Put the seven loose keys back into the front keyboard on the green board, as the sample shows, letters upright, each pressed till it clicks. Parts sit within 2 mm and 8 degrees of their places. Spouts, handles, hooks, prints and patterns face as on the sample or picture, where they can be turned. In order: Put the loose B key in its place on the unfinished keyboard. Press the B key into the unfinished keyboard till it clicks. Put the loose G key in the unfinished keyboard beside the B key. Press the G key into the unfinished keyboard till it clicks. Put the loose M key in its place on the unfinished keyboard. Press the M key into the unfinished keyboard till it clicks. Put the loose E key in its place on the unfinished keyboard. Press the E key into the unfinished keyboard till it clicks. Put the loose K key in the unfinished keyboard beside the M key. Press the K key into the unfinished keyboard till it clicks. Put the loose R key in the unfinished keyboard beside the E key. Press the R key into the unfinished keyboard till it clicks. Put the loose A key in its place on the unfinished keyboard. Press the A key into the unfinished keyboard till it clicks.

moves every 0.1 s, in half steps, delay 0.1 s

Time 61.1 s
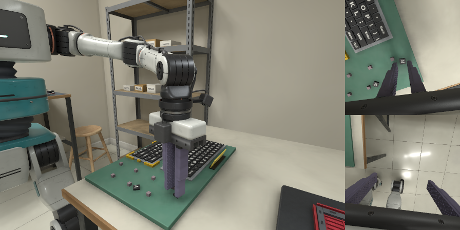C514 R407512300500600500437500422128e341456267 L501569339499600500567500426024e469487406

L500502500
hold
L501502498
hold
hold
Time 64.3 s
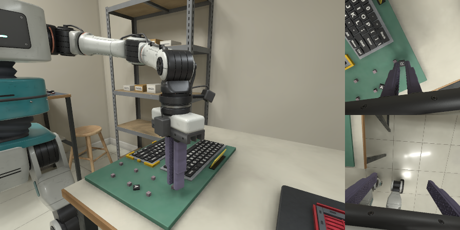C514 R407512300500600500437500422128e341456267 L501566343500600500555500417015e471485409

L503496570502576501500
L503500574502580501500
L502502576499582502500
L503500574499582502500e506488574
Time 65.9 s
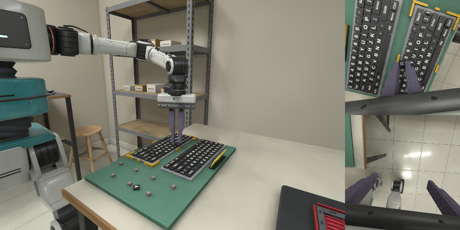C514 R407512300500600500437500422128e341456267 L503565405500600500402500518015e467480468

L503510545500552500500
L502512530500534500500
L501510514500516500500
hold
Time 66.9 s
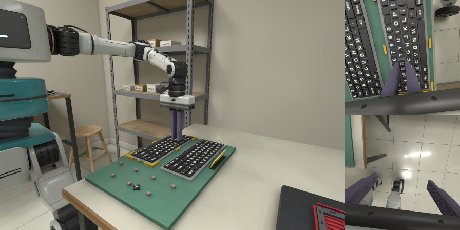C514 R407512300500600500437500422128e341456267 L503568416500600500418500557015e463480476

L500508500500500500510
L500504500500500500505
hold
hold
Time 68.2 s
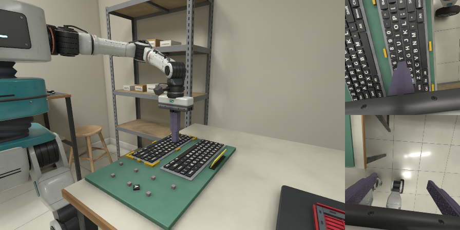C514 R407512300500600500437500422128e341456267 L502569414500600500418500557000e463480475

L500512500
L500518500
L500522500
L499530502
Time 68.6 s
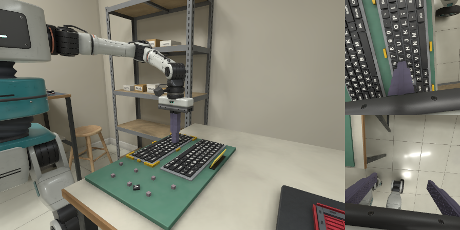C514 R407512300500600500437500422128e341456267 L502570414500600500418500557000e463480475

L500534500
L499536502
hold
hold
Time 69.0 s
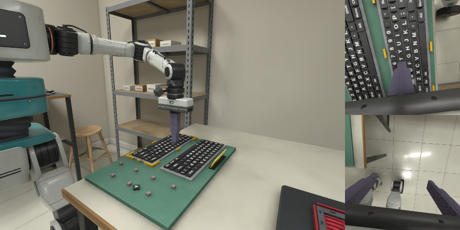C514 R406512300500600500437500422128e341456267 L502570414501600500418501557000e463480474

L500510500
L499486497502500501524
L492476482500494500500e506486494
L484474459498486499500e512486482
L475484432500478500500e521500461
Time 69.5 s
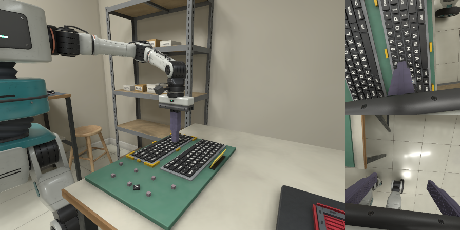C514 R407512300500600500437500422128e341456267 L501568413500600500417500556000e464479474

L467494407500470500500e530508441
L461500392500464500500e533506427
L459500387500462500500
L458498384500462500500
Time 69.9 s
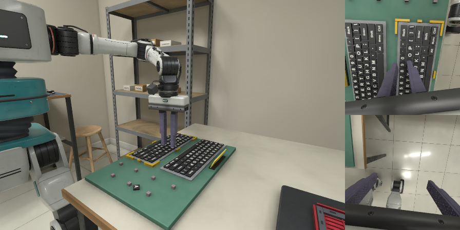C514 R407512300500600500437500422128e341456267 L495565394500600500407500537024e469480462

L457500383500462500500
L457502383500460500500
L457502386498460499500
L461502392498464499500e501504402
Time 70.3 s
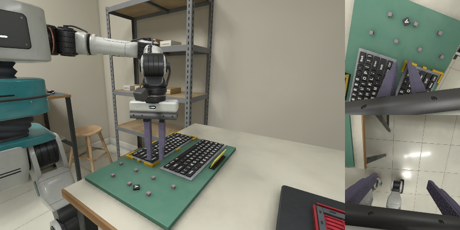C514 R407512300500600500437500422128e341456267 L487565372500600501401500513024e475483441

L465506406498468499500
L473514428498476499500
L482520454499484502500
L493512476
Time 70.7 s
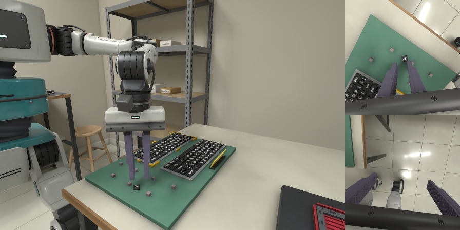C514 R407512300500600500437500422128e341456267 L478567349500600501401500485024e474485422

hold
L500500500498500499500
hold
hold
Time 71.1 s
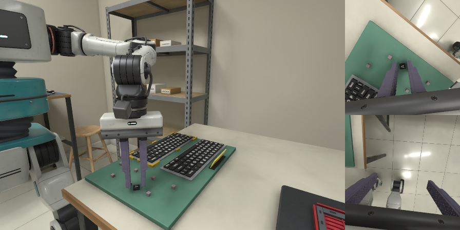C514 R407512300500600500437500422128e341456267 L477568345500600500402500482024e473486419

hold
hold
L502510501500502500500
L502516501
L502516501
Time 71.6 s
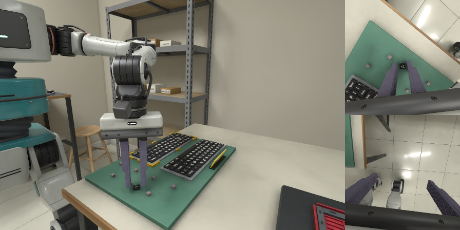C514 R407512300500600500437500422128e341456267 L477569345500600500402500483024e473486419

L500508500
L498504499
hold
hold
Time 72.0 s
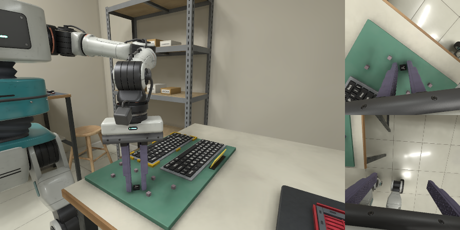C514 R407512300500600500437500422128e341456267 L477572346500600500401500483024e473487419

L500500500500500500476
hold
hold
hold
hold
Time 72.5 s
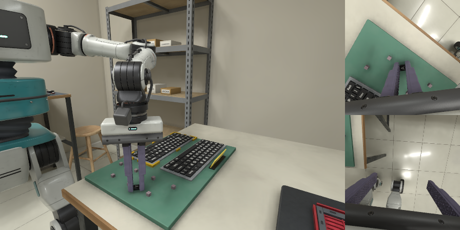C514 R407512300500600500437500422128e341456267 L477572346500600500401500483015e473487419

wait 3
L500488500
L503476504500502500500
L507472520500506500500
L515476540500510500500
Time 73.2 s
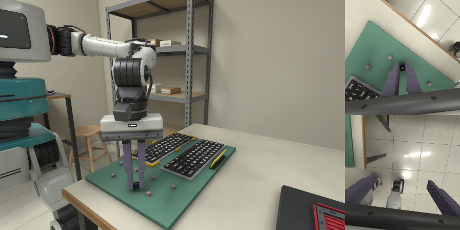C514 R407512300500600500437500422128e341456267 L477569346500600500401500483015e473486419

L523486567500518500500
L532492592502526501500e507482588
L538498607502530501500
L541500613500532500500
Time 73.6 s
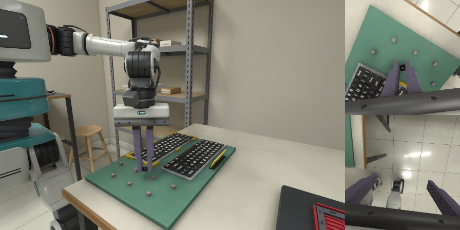C514 R407512300500600500437500422128e341456267 L481566357500600500400500494015e475483433

L539500617500532500500
L540498615502532501500
L540500615502532501500
L540502615502532501500
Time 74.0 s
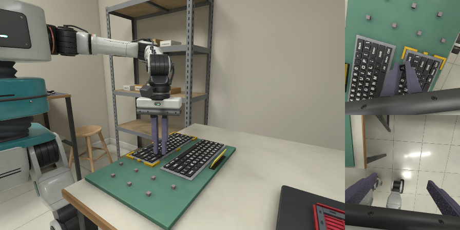C514 R407512300500600500437500422128e341456267 L491565385500600499402500521015e472481456

L542502616500532500500
L540500615501532498500
L538502607503530499500
L533506593502526501500
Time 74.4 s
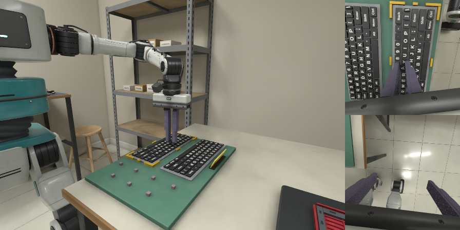C514 R407512300500600500437500422128e341456267 L498565407500600499409500540015e464480474

L525510571500520500500
L515512547501512498500
L508510523501506498500
hold
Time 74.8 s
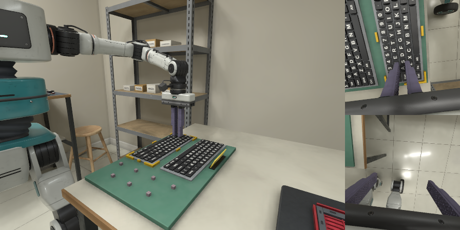C514 R407512300500600500437500422128e341456267 L505567426500600500417500556015e459479481

L500500500
hold
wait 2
L500504500
L500508500
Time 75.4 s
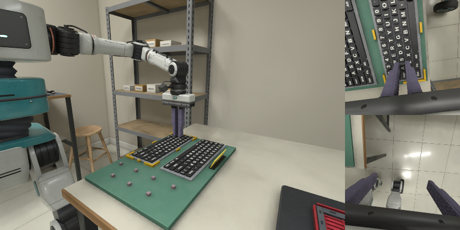C514 R407512300500600500437500422128e341456267 L505568427500600500418500557015e458479482

L498510499
L498508499500500500510
L500504500500500500505
hold
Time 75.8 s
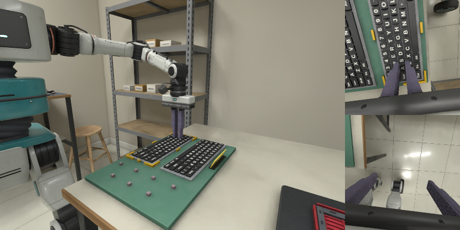C514 R407512300500600500437500422128e341456267 L505569427500600500418500557015e459479481

hold
hold
hold
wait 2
L503496504
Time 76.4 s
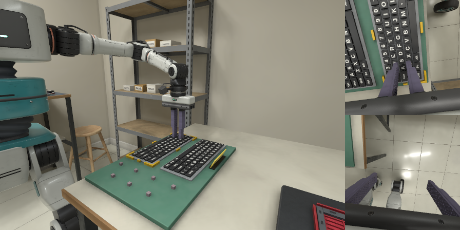C514 R407512300500600500437500422128e341456267 L505570427500600500418500557020e459479481

L505494507500500500480
hold
L502498501
hold
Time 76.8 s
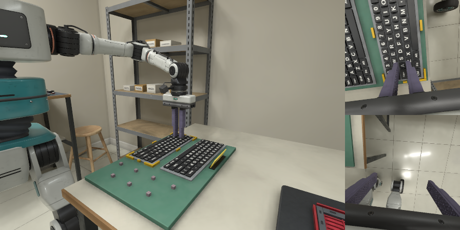C514 R407512300500600500437500422128e341456267 L506569428500600500418500557007e458479482

hold
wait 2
L500506500
L500512500
L500518500
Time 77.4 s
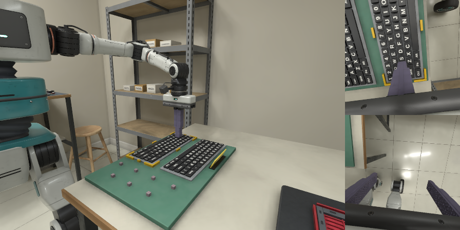C514 R407512300500600500437500422128e341456267 L506569428500600500418500557000e458479481

L499522502
L499530502
L499534502e506502494
L499536502e507500492
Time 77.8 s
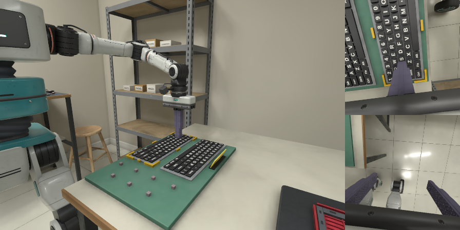C514 R406512300500600500437500422128e341456267 L506570427501600500418501557000e459479481

hold
hold
hold
L499508502
L499480502502500501540
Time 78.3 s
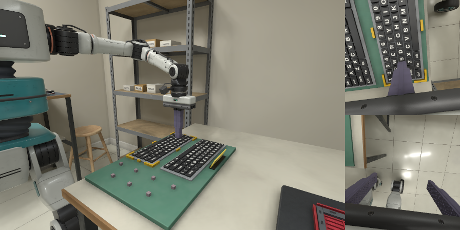C514 R406512300500600500437500422128e341456267 L506570427500600500418501557000e459478481

L492466502500500500540
L481458501498500499540
L468448501500500500540
L458434502500500500540
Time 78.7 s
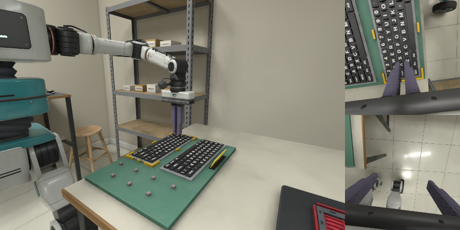C514 R407512300500600500437500422128e341456267 L504565428500600500418500557010e457477483

L451426503500500500540
L450430505500500500540
L462448502502500501540
L478470502501500503528
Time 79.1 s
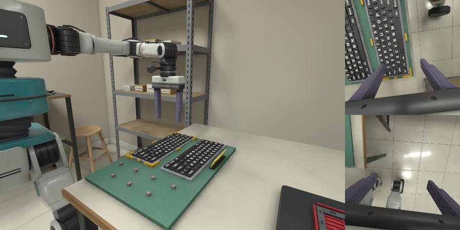C514 R407512300500600500437500422128e341456267 L494549428501600500418501557100e451475490

L491486500
hold
hold
L500502500
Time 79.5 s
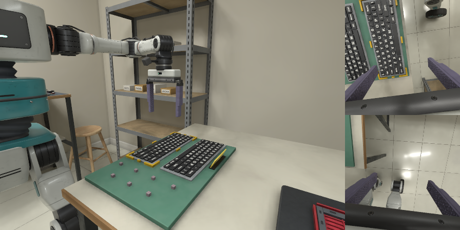C514 R407512300500600500437500422128e341456267 L491545428500600500418500557128e450475491

hold
hold
hold
hold
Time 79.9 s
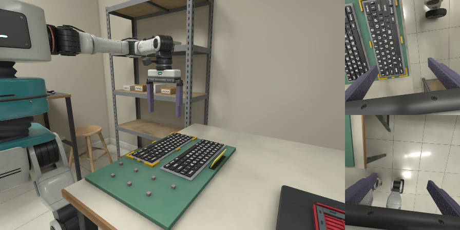C514 R407512300500600500437500422128e341456267 L491545428500600500418500557128e450475491

hold
hold
hold
hold
